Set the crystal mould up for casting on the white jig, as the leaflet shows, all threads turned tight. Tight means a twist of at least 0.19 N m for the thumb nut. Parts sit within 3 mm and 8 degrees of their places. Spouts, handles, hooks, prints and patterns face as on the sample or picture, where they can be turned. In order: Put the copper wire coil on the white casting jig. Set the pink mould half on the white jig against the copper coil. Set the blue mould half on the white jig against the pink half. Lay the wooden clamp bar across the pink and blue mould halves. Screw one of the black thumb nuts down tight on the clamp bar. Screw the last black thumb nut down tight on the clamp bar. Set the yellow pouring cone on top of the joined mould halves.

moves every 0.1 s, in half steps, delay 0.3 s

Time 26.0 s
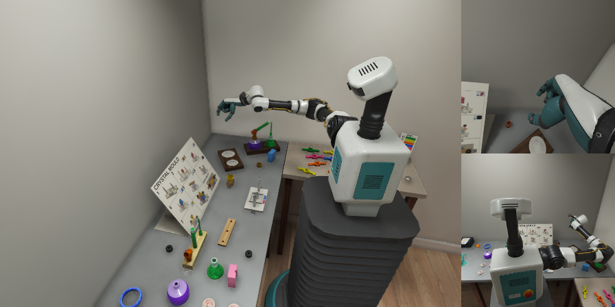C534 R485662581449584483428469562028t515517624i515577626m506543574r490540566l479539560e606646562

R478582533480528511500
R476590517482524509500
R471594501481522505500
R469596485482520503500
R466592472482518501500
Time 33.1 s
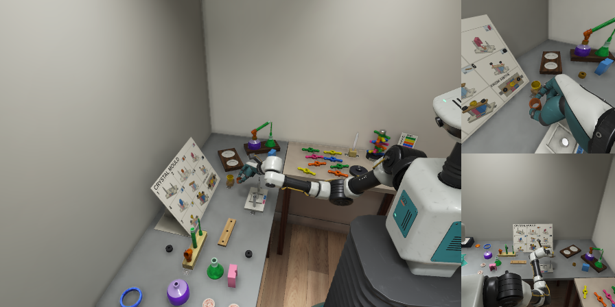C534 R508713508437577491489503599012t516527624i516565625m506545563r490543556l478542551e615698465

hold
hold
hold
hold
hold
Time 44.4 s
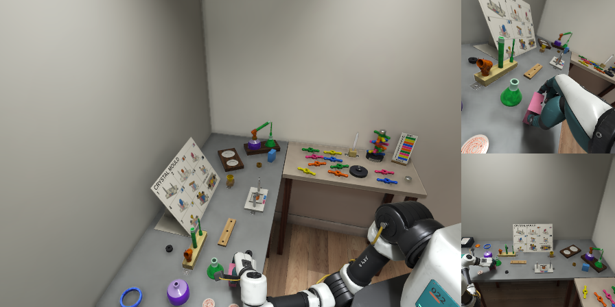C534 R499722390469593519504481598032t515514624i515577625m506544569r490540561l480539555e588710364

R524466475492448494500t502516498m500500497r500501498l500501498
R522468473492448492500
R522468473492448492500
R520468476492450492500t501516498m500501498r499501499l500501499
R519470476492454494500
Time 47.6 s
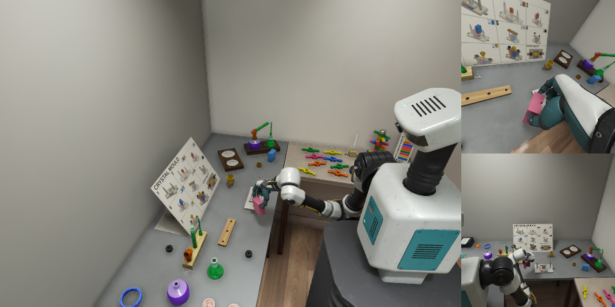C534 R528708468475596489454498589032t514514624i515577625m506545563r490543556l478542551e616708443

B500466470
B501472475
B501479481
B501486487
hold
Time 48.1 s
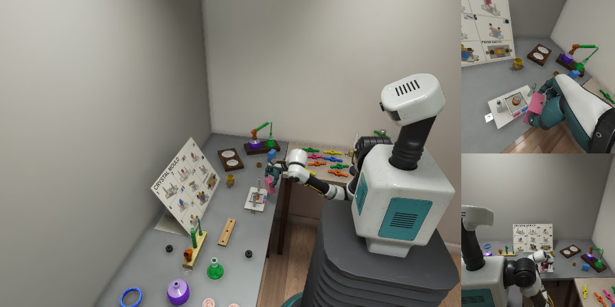C534 R545708502474596493467498594032t514514624i515577625m506545563r490543556l478542551e629708467

hold
hold
hold
hold
hold
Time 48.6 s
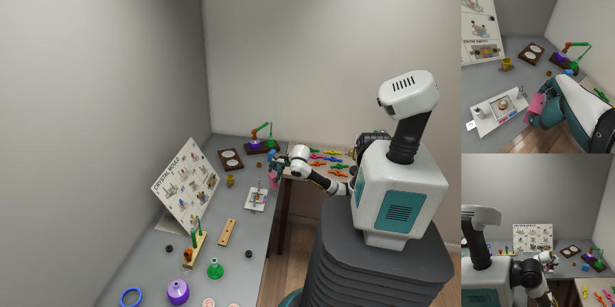C534 R547708507474596494469498595032t514514624i515577625m506545563r490543556l478542551e631708470

hold
hold
hold
R494498493501494502500
R490500492501484504500
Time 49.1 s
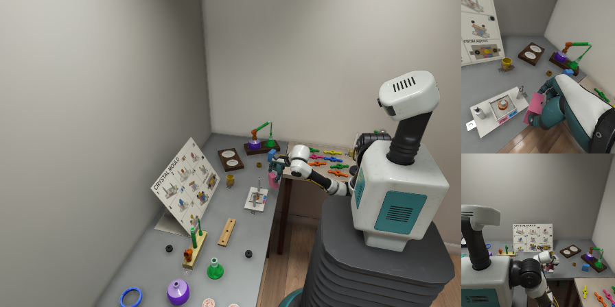C534 R548708507474596493469498595032t514514624i515577625m506545563r490543556l478542551e632708471

R480502489503470505500
R471502485504460507500
R466502482505454509500
R466502480503450512500
R464504481503448512500
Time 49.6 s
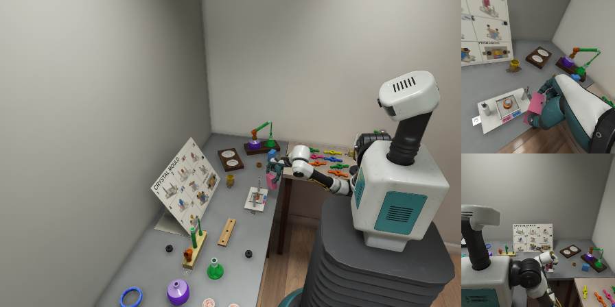C534 R544709505472596490452495588032t514514624i515577625m506545563r490543556l478542551e637706476

R464504481503448510500
R464504481503450512500
R463504479505450511500
R464504481505452511500
R467502484503458510500
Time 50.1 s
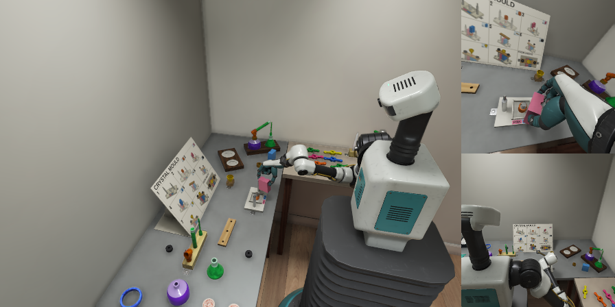C534 R535711501471593480420487558032t514514624i515577625m506545563r490543556l478542551e645695492

R474502488502468508500
R483500492502478506500
R490498494501488502500
R495498495500494500500
Rt502516498
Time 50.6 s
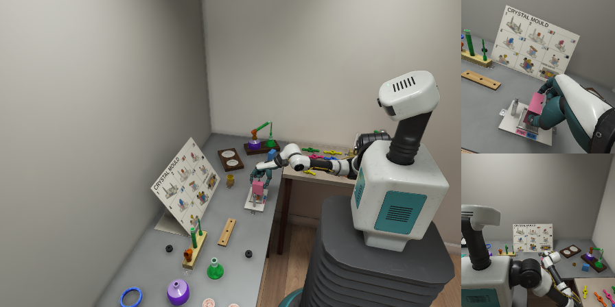C534 R528712497472592473406480529032t514514624i515577625m506545563r490543556l478542551e643692498

R499498498
hold
hold
hold
hold
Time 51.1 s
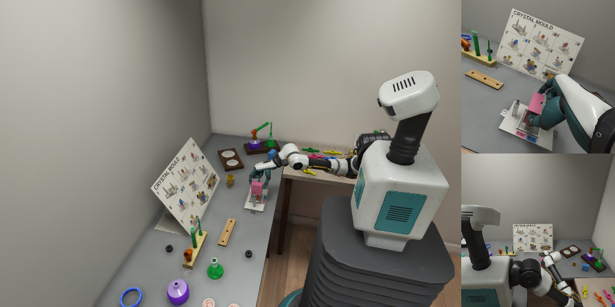C534 R528712497472592472406480526032t514514624i515577625m506545563r490543556l478542551e642691499

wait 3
R495506497498500501500
R493518496496502499500
R495532495
R497542497
R499540498
R499528498
R500518500
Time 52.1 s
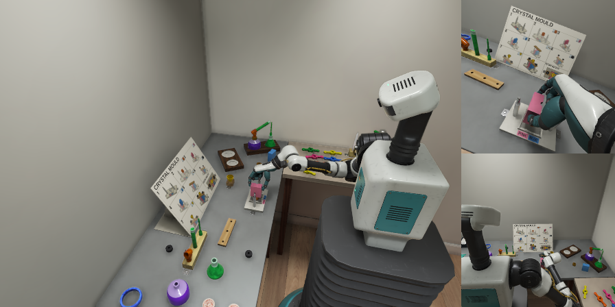C534 R527717496472591470406481527032t514514624i515577625m506545563r490543556l478542551e641696493

R500514500
R499512498
hold
hold
hold
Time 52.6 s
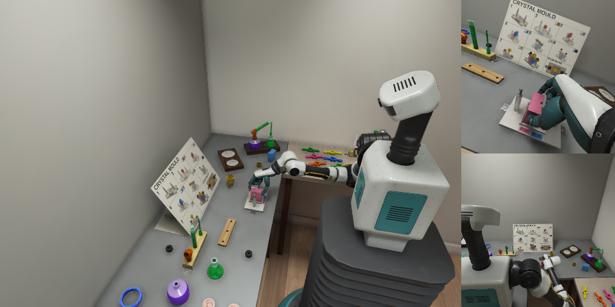C534 R527724497473592471406481527032t514514624i515577625m506545563r490543556l478542551e641698490

R498500499t501508499i501492499
R498498499t500501500i500499500
Rt500498500i500502500
R499496498t500496500i500504500
R502484499t500495500i500507500m500499503r500499502l500499501
R505470503500502500500t500499500i500503500m500499505r500498503l500500503
R513462524501514498500t500495500i500507500m500499507r500498506l501498505
R521462548500528494500m500500506r500500504l500499503
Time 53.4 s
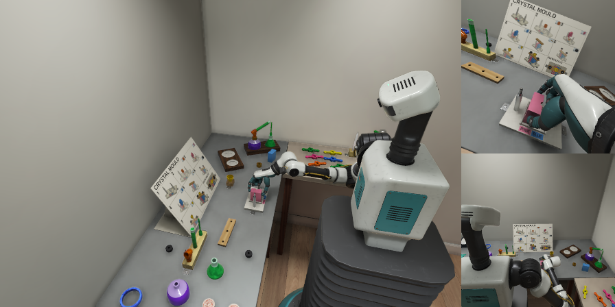C534 R527723497473592470406481527039t515509624i515582625m506544563r490542556l478542551e641697491

R526474567497542490500m500500505r500500503l501498503
R527488578497550488500m500500504r500500502l501499503
R529496583498554486500r500500502l501499503
R529498583498554486500r500500502
R529500583498556486500r500500502l500500502
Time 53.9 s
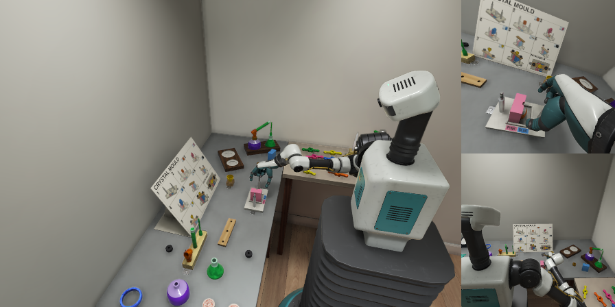C534 R532716508471593476413485548046t515505624i515588625m506543572r490541562l478539556e646689501

R528500582498554486500l500500501
R529498583498554486500r500499501
R527498584498554486500
R527498584498556486500r500500501
R528498582498554486500
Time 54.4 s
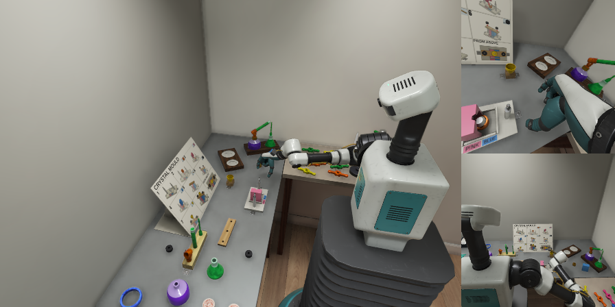C534 R539717531474596488444496583047t515504624i515588625m506543574r490541565l479539560e647681508

R529498583498554486500
R527498586498554484500
R527498584498554484500
R527498584498554486500
R527498584498554486500
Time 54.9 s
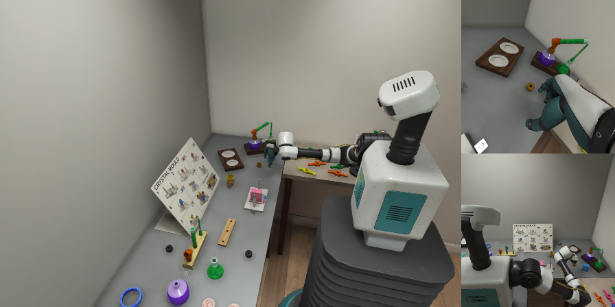C534 R548717556483598497494502600047t515504624i515588625m506543574r490540566l479539560e634684509

R526500582498554486500
R525498576498552486500
R522498569499546488500
R516498552499534490500
R511498534500522494500
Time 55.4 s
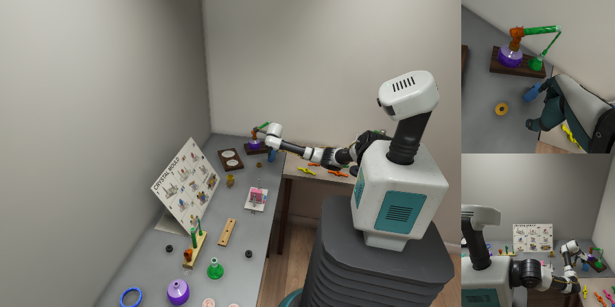C534 R554717576493600500537503593047t515504624i515588625m506543574r490540566l479539560e617685508

R506498515501512496500
R503496505
hold
R501496498
hold
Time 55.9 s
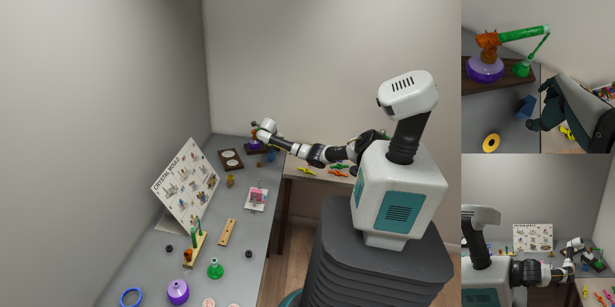C534 R558717587500600500558500581047t515504624i515588625m506543574r490540566l479539560e600680508

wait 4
R503494497
hold
hold
hold
R501504496t500503500i500498500
R501516496t501508500i501493500m500500499r500500498l500500499
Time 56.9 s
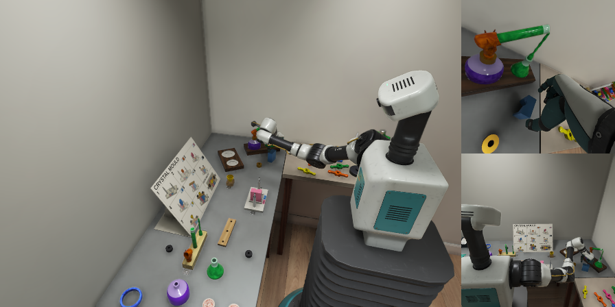C534 R558717587500600500558500581047t515504624i515588625m506543574r490540566l479539560e600680508

R501530496t500503500i500498500m500500501r500500499l501500500
R501536498t501507500i501493500m500500499r500500499l500500499
R503534497t500504500i500495500m500500501r500500501l500500501
R503524497t500504500
R501512496t500503500i500496500
Rt500503500
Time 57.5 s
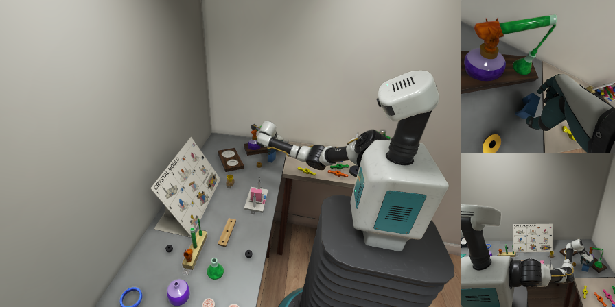C534 R558723586500600500558500582039t515510624i515584626m506543574r490540565l479539559e600682507

Rt500500501i500499500
R503494497t500505499i500494499m500500499r500500499l500500499
R500484494500498500500t501511499i501488499m500500497r500500497l501500497
R498470486500492500500t501515498i501486498
R488460462500476500500m500500497r500500497l501501497
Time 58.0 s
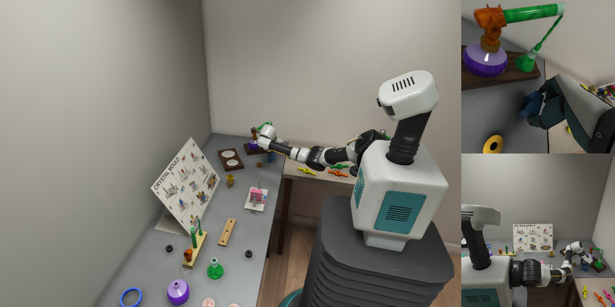C534 R558727586500600500558500581033t515513625i515579626m506543574r490540566l479539560e599682506

R481456437500460500500t500516498i501485498m500500497r500500497l501500497
R476456417500448500500m500500497r500500497l500500498
R472454410500442500500t501516498m500500497r500500497l500500498
R469454407500438500500
R466452405500438500500t501515498i502485497m500500497r500501497l500501498
